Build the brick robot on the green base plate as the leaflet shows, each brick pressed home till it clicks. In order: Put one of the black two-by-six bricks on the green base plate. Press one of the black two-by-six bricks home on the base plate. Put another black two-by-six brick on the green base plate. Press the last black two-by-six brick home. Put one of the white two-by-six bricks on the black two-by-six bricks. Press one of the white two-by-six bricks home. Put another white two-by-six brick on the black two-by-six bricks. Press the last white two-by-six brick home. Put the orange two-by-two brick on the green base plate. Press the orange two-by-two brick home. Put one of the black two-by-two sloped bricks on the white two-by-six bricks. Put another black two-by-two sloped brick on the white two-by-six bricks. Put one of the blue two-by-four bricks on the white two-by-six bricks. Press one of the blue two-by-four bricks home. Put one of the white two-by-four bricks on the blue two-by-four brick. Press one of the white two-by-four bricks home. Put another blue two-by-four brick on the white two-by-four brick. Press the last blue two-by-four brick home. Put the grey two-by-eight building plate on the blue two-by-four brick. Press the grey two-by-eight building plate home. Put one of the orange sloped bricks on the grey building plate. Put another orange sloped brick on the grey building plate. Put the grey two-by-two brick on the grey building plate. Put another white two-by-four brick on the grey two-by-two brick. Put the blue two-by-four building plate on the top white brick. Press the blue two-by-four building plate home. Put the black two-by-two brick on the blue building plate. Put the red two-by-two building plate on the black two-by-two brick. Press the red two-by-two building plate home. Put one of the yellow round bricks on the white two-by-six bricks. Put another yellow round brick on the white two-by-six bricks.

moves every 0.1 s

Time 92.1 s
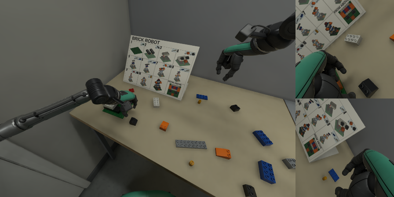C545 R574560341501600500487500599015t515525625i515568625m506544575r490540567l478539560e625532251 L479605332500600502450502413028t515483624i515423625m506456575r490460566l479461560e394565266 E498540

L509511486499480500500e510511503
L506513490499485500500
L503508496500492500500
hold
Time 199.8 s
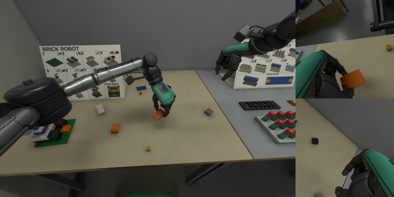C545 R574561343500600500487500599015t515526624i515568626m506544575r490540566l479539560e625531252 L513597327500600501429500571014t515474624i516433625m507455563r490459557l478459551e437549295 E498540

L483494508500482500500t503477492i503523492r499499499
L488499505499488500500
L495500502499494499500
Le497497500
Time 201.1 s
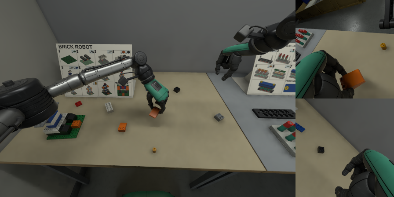C545 R574561343500600500487500599015t515526624i515568626m506544575r490540566l479539560e624531252 L509597329500600500419500559014t515474624i515433625m507455563r490458556l478458551e427549293 E498540

B505501563
B505501570
B506501574
B506500576
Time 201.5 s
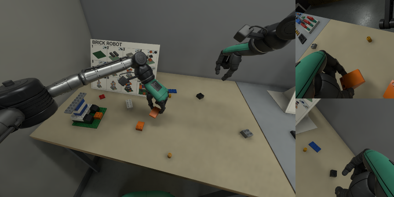C545 R574561343500600500487500599015t515526624i515568626m506544575r490540566l479539560e625531252 L509597329501600500419500559014t515474624i515433625m507455563r490458556l478458551e428549293 E498540

B506501576
B506501575
B506501571
B505501565
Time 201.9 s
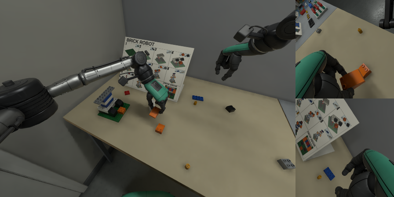C545 R574561343500600500487500599015t515526624i515568626m506544575r490540566l479539560e625531251 L509597329501600500419501559014t515474624i515433625m507455563r490458556l478458551e428549293 E498540

B504501557
B504500548
B503500538
B502500526
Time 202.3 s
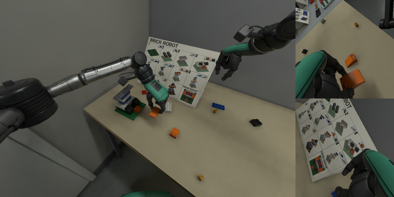C545 R574561343500600500487500599015t515526624i515568626m506544575r490540566l479539560e625531252 L509597329501600500419501559014t515474624i515433625m507455563r490458556l478458551e428549293 E498540

B501500514
hold
Lt501477493r500499500
hold
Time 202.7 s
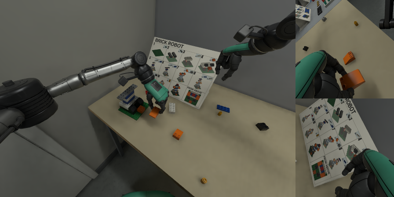C545 R574561343500600500487500599015t515526624i515568626m506544575r490540566l479539560e625531252 L509597329501600500420501559014t515474624i515433625m507455563r490458556l478458551e428549293 E498540

hold
hold
L496492502500495500500
L492486503500489500500
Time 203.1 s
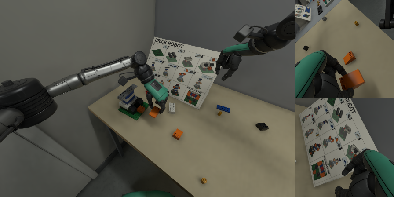C545 R574561343500600500487500599015t515526624i515568626m506544575r490540566l479539560e625531251 L509595329500600500418500557014t514474624i515433625m507455563r490457556l478458551e426549293 E498540

L487485505500483500500
L483487507500480500500
L479488509500477500500
L476489510499474500500e468491487
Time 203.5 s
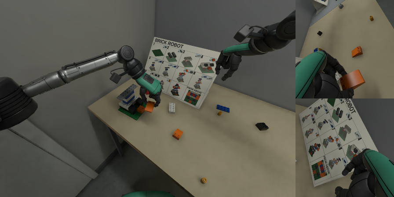C545 R574561343500600500487500599015t515526624i515568626m506544575r490540566l479539560e625531252 L502590332500600501405500530014t514474624i515433625m507455563r490457556l478458551e415546289 E498540

L473490511499472500500
L472490512500471500500
L472491513500470500500
L472491513500470500500
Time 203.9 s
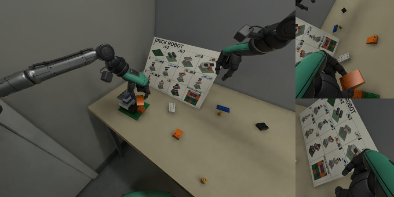C545 R574561343500600500487500599015t515526624i515568626m506544575r490540566l479539560e625531252 L490585337500600500401500486014t514474624i515433625m507455563r490457556l478458551e402542282 E498540

L471492512500471500500
L471493512500471500500e479487483
L473494512500471500500
L474496511500473500500
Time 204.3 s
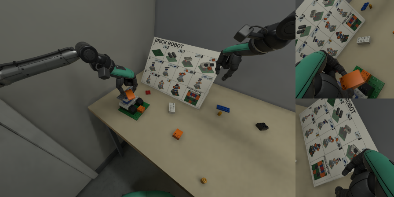C545 R574561343500600500487500599015t515526624i515568626m506544575r490540566l479539560e625531252 L477582343501600501417501445014t514474624i515433625m507455563r490457556l478458551e393538275 E498540

L477499510499476501500
L480501509499478501500
L485505507500482500500
L489509505500486500500
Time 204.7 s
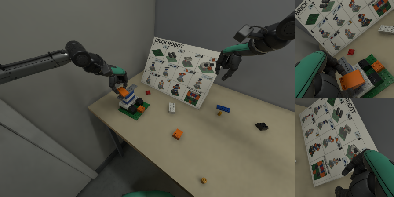C545 R574561343500600500487500599015t515526624i515568626m506544575r490540566l479539560e625531252 L468583347500600501440501420014t514474624i515433625m507455563r490457556l478458551e389537271 E498540

L494507502500492501500
hold
hold
hold
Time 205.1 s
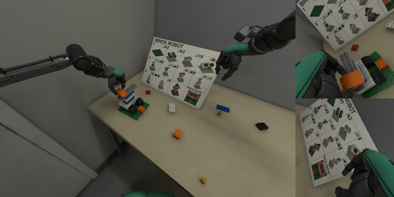C545 R574561343500600500487500599015t515526624i515568626m506544575r490540566l479539560e625531252 L466585348499600501445500416014t514474624i515433625m507455563r490457556l478458551e389537271 E498540

L501503498
L501507497501499500500t503477493
L501507497
L500505499
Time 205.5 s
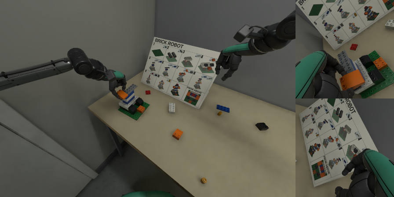C545 R574561343500600500487500599015t515526624i515568626m506544575r490540566l479539560e625531252 L467587347499600501446501416014t514474624i515433625m507455563r490457556l478458551e389538271 E498540

L500504500
L500503500
hold
hold
L500501500t503476492i504524491
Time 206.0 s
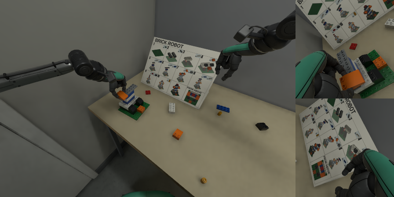C545 R574561343500600500487500599015t515526624i515568626m506544575r490540566l479539560e625531252 L467588347499600501446501416014t514474624i515433625m507455563r490457556l478458551e389539271 E498540

L500503500t503475492i504525491
L500505500t504474492
L500507500
L500509500
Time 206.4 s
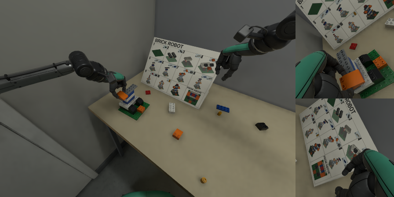C545 R574561343500600500487500599015t515526624i515568626m506544575r490540566l479539560e625531252 L467589347500600502446501416014t515474624i515434625m507455563r490457556l478458551e389539271 E498540

L500510500
L500510499
L500513499
L500515500
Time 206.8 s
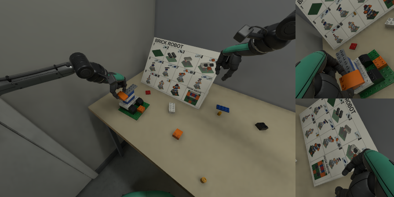C544 R574561343500600500487500599015t515526624i515568626m506544575r490540566l479539560e625531252 L467590348500600503446502416014t514474624i515434625m507455563r490457556l478458551e389540271 E498540

L500500501499500500500
L499500500
hold
hold
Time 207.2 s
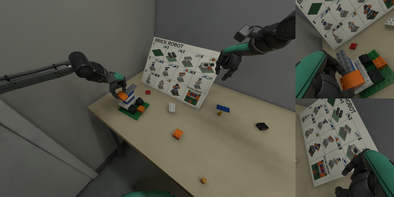C545 R574561343500600500487500599015t515526624i515568626m506544575r490540566l479539560e625531251 L467589347500600502446502416015t515475624i515434625m507455563r490457556l478458551e389540270 E498540

L500501500
Lt502474491i504525491
R497501498500499500500t500496500i500504500 L500501499499500501500t501484496i503515496
R490501492500495500500t500491500i500509500 Lt500497500i500503500
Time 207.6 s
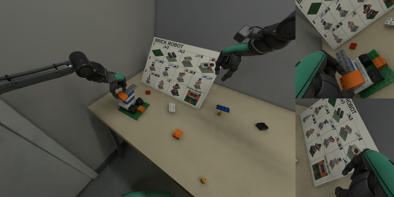C545 R573561342500600500486500599018t515524624i515570626m506544575r490540566l479539560e625531251 L467589347499600502446501416015t515475624i515434625m507455563r490457556l478458551e389539270 E498540

R483505486500491500500t500492500i500508500 Lt500501500i500499500
R479514482500489500500 L499500499t500501500i500499500
R475523479500487500500 L499496499t500502500i500498500
R473529477500486501500 L499484500t500502500i500498500
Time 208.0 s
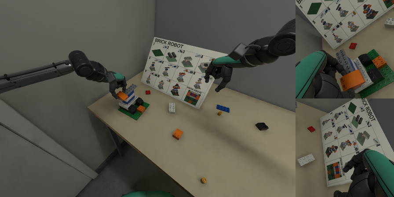C545 R563568334501600500468500595027t515518624i515576626m506544575r490540566l479539560e626533249 L467588347499600501446500416019t515477625i515431625m507455563r490457556l478458551e389539270 E498540

R472531477500485501500 L496473499500498500500t500503500i500498500
R472532476500485501500 L489468494500494500500m500500501r500500501l500500501
R472533476500485500500 L480467490499490500500i500498500m500501505r500501502
R472533476500485500500 L472467486499487500500m500502507r500502506l501502505
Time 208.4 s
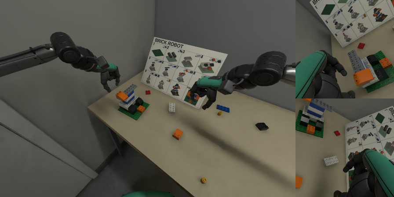C545 R551583324501600500447500585028t515517624i515576626m506544575r490540566l479539560e626535247 L460574344499600501456501410022t515479624i515429625m507456566r490458558l478459552e386535267 E498540

R472533477499485501500 L467468484499486500500m500501507r500501504l500501503
R473534478499485501500 L465469483499486500500t500499500m500500506l501503504e484486473
R475534478500485500500 L464470483499485500500m500499504r500500502l501502503e485488472
R478532480501487500500 L463471482499485500500m500500502l501501503
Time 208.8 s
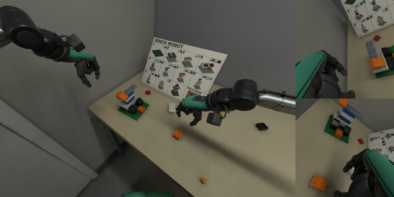C545 R539598315501600500430500571028t515517624i515576626m506544575r490540566l479539560e625538250 L445561336500600501477501403021t515479624i515428625m507457573r490459562l479462557e379530255 E498540

R482530484500489501500 L463473482499485501500m500500502r500500502
R486528488500491501500 L463473482499485501500r500500502
R491522492500494500500 L464474483499486500500r500500502l500500501
R496511497500497500500 L466477484499487500500
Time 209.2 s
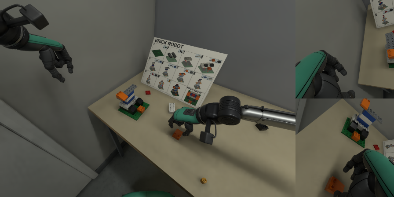C545 R534608310500600500422500563028t515517624i515576626m506544575r490540566l479539560e624542253 L431551329500600500496500400021t515479624i515428625m507457574r490459564l479461559e375529244 E498540

L469483485499488500500r500501501
L473492487499490500500r500501501l500499501
L480499490500492501500
R500500500 L490501495
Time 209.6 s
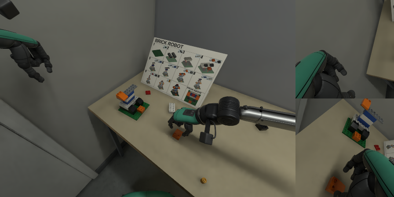C545 R534609310500600500422500562028t515517624i515576626m506544575r490540566l479539560e624542254 L419547323500600500513500401021t515479624i515428625m507457574r490460566l478461560e373530236 E498540

hold
L501500500499500500500
L501500500
hold
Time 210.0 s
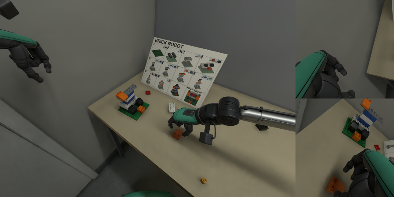C545 R534609310500600500422500562028t515517624i515576626m506544575r490540566l479539560e624542254 L419547323500600500513500401021t515479624i515428625m507457574r490460566l478461560e373530235 E498540

R501503499
R503511498500499500500
R504517498
R503517499
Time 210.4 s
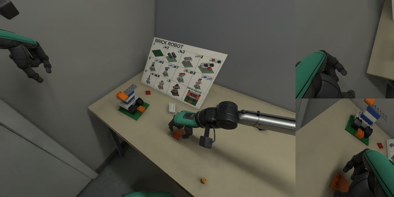C545 R535614310500600500421500561028t515517624i515576626m506544575r490540566l479539560e624543253 L419547323500600499513500401021t515479624i515428625m507457574r490460566l478461560e373530235 E498540

R501512499e500500502
R500506499
hold
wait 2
L500500500
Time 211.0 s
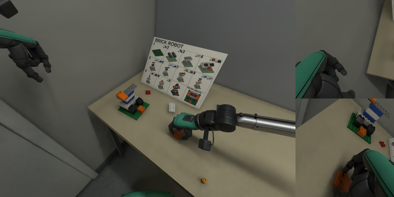C545 R535617309500600500421500561028t515517624i515576626m506544575r490540566l479539560e623543254 L419546323500600500513500401021t515479624i515428625m507457574r490460566l478461560e373529236 E498540

Rt500506500i500495500
Rt500512500i500489500
Rt500513500i500487500
Rt500503499i500496499
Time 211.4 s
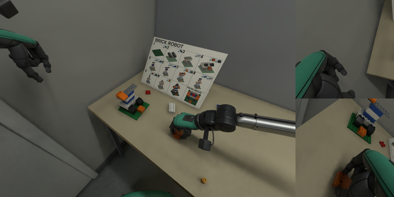C545 R535617309500600500421500561015t515526625i515569626m506543574r490540566l479539560e623543254 L419547323500600499513499401021t515479624i515428625m507457574r490460566l478461560e373529236 E498540

Rt501509497i502490497m500500498r500500499l500500499
R500500501t502518494i503481494m500500497r500500497l500500497
Rt502524492i503477492m500500497
Rt502523493m500500497r500500497l501500497
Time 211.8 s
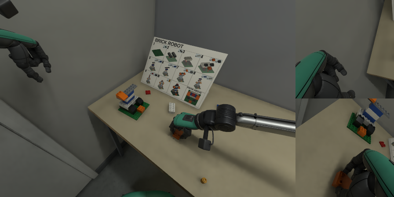C545 R535617309500600500421500561014t515527624i515567625m506544572r490540563l479539557e623543254 L419547323500600499513499401021t515479624i515428625m507457574r490460566l478461560e373529235 E498540

Rt502523493m500500497r500500497l501501498
R500499499m500500497l501501498
R499494500m500500497r500500497l500500498
R499483501
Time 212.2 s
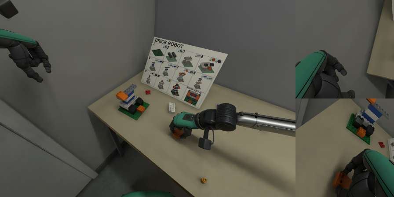C545 R535615309500600500421500561014t515527624i515567625m507544568r491540560l479540554e623543254 L419547323500600499513499401021t515479624i515428625m507457574r490460566l478461560e373530235 E498540

R496474505500504500500m500500497r500500497l500500498
R490470511500511500500
R483471518500517500500m500500497r499501498l500501498
R475473524500520500500
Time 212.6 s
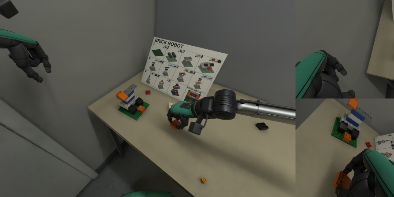C545 R529602316500600500434500575014t515527624i515567625m507544565r490540557l479541552e622542258 L419546323500600500513500401021t515479624i515428625m507457574r490460566l478461560e373530236 E498540

R471474529500522499500
R469476532500524499500m500501499r500502499l500501499e468499548
R468478534501524500500
R467480534501524500500
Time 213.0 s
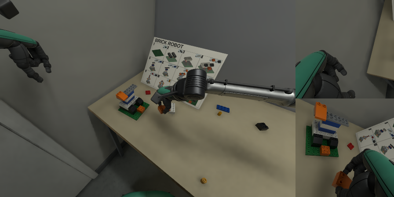C545 R516592330500600500464500593014t515527624i515567625m507545563r490542556l478542551e608542278 L419547323500600499513500401021t515479624i515428625m507457574r490460566l478461560e373530235 E498540

R467481534500524500500
R467481534500524499500
R466483534501524499500e445492532
R466484535501524499500e442490527
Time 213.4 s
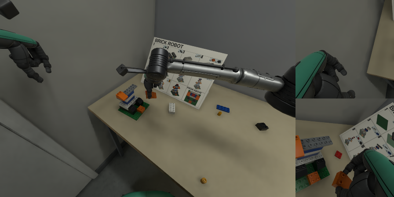C545 R501584345500600500500500600014t515527624i515567625m507545563r490542556l478542551e586541294 L419547323500600499513500401021t515479624i515428625m507457574r490460566l478461560e373530235 E498540

R466485535501524500500e440491521
R466487535501524500500e437492515
R467490535501524500500e435492509
R469496532501522500500
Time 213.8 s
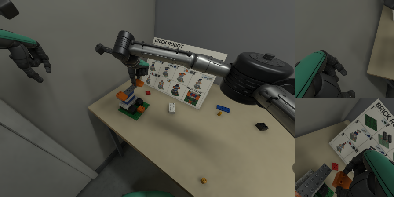C545 R486579360499600499536501593014t515527624i515567625m507545563r490542556l478542551e559537301 L419547323500600499513499401021t515479624i515428625m507457574r490460566l478461560e373529235 E498540

R475504527501519499500
R483513519501515499500
R490516512501509500500
R497511506501504501500
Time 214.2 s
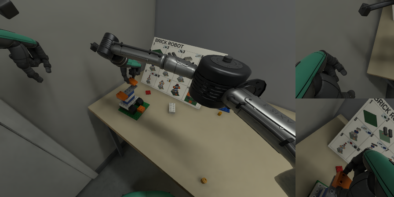C545 R479584367500600499553501585014t515527624i515567625m507545563r490542556l478542551e538537299 L419547323500600499513499401021t515479624i515428625m507457574r490460566l478461560e373530235 E498540

hold
R501500500501500500500
hold
R502502500
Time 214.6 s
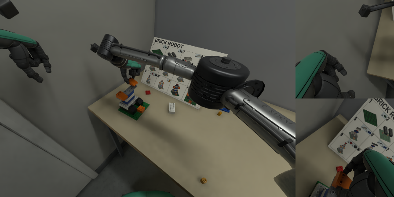C545 R479584367500600500553500584014t515527624i515567625m507545563r490542556l478542551e537538299 L419547323500600499513500401021t515479624i515428625m507457574r490460566l478461560e373530236 E498540

R506506499
R507509498
R504508498
R502506499
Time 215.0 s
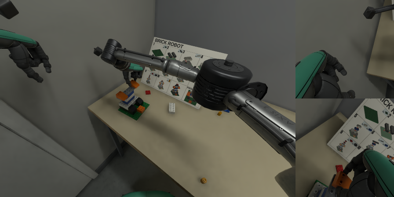C545 R481588367500600500553500584014t515527624i515567625m507545563r490542556l478542551e540540299 L419547323500600499513499401021t515479624i515428625m507457574r490460566l478461560e373530235 E498540

R500504500
R499503500
hold
hold
Rt501525492i504476492r500501499
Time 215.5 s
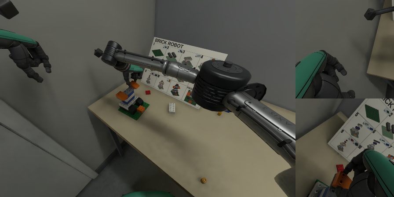C545 R481589367500600500554500584014t515527624i515567625m507545563r490542556l478542551e540540299 L419547323500600499513499401021t515479624i515428625m507457574r490460566l478461560e373530235 E498540

R500502500t502526491i505475491
R500504500
R500506500i504475491
R500508500
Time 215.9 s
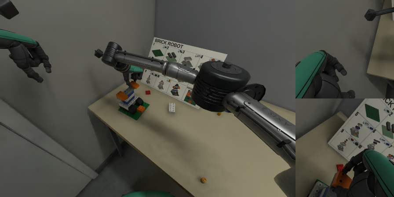C545 R481590367500600501554500584014t516527624i517568625m507545563r490543556l478542551e540541300 L419547323500600500513500401021t515479624i515428625m507457574r490460566l478461560e373530236 E498540

R500510500
R500510500
R500512500499499499500
R500500501499500500500
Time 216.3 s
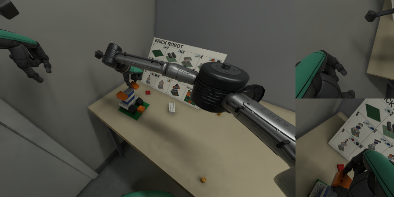C544 R481590367500600501553500585013t515528623i516568625m507545563r490543556l478542551e540541300 L419547323500600500513500401021t515479624i515428625m507457574r490460566l478461560e373530236 E498540

hold
hold
hold
hold
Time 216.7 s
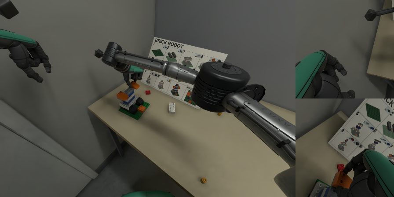C545 R481590367500600500554500584014t514528624i516568625m507545563r490543556l478542551e540541299 L419547323500600500513500401021t515479624i515428625m507457574r490460566l478461560e373530236 E498540

hold
E495500
Rt504525492 E474500
E443500
E413501
